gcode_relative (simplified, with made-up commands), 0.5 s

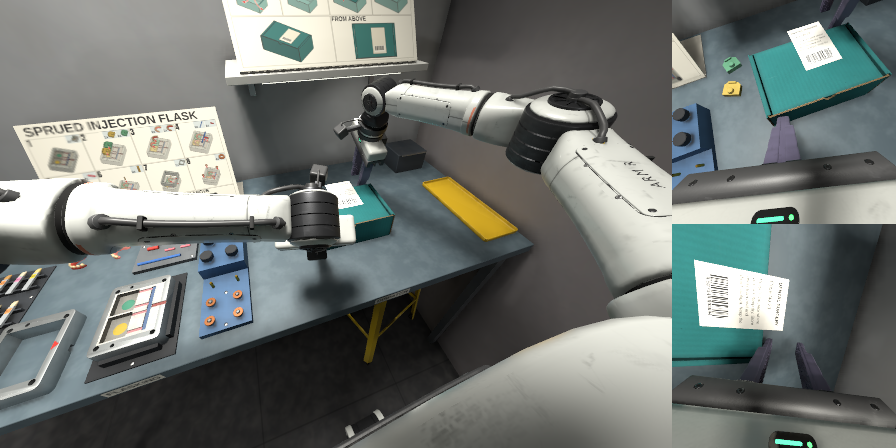R 674 -322 875, 31 -3 -95, 95 -9 31, 44. L 482 -122 865, 56 -16 -81, -28 -96 0, 0. Base. Head -22 44. Camera 146 -31 1254, 67 -27 -69, -38 -93 0

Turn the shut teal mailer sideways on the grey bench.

T1 G91 G1 X-47.7 Y-19.5 Z0.0 A0.4 B1.2 C-15.0 S43.7
T2 G91 G1 X18.4 Y20.6 Z0.1 A0.0 B0.0 C-4.2 S0.1
